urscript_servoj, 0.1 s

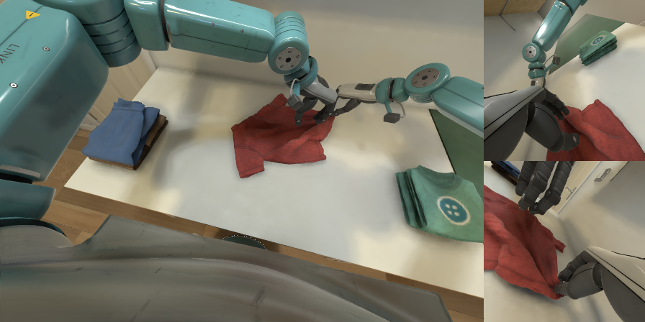R joints 90 45 -88 72 118 -42 -49, 644 -203 40, 10 16 -98, 51 84 19, 0, tips 15 40 125, 21 51 125, 4 48 126. L joints 112 9 -104 88 90 -41 15, 520 -103 110, 1 -2 -100, -39 92 -2, 39, tips 15 -20 124, 21 -74 125, 4 -74 125. Torso joints 199. Base. Head 12 62. Camera 178 14 453, 46 10 -88, 21 -98 0
servoj([1.5628, 0.7828, -1.5289, 1.2612, 2.0548, -0.7366, -0.8529]) # right
rq_move(255) # right
set_thumb([0.015, 0.040, 0.125]) # right
set_index([0.021, 0.051, 0.125]) # right
set_middle([0.004, 0.048, 0.126]) # right
servoj([1.9535, 0.1627, -1.8101, 1.5363, 1.5687, -0.7115, 0.2616]) # left
rq_move(151) # left
set_thumb([0.015, -0.020, 0.124]) # left
set_index([0.021, -0.074, 0.125]) # left
set_middle([0.004, -0.074, 0.125]) # left
set_torso([0.199])
set_base([0.000, 0.000, 0.0000])
set_head([0.2102, 1.0824])

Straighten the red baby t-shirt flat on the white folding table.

servoj([1.5561, 0.7768, -1.5074, 1.2424, 2.0764, -0.7672, -0.9085]) # right
set_thumb([0.020, 0.076, 0.106]) # right
set_index([0.019, 0.029, 0.114]) # right
set_middle([0.006, 0.036, 0.119]) # right
servoj([1.9410, 0.1016, -1.8224, 1.5127, 1.5824, -0.6966, 0.2288]) # left
rq_move(152) # left
set_torso([0.197])
